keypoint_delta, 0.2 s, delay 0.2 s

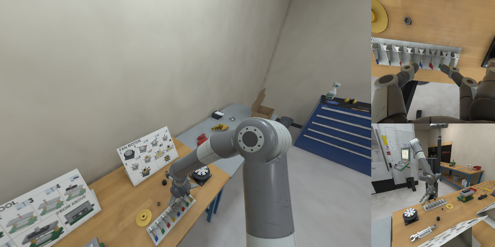R -34 781 392, -3 100 2, 66 0 75, 52, tips 0 -47 176, 30 125 157, 0 28 178, -30 125 157. Base. Camera 879, 0 54 84, 100 0 0

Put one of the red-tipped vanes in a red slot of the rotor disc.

R497515503524501516488501473t500519500i500500500m500488500r500500500
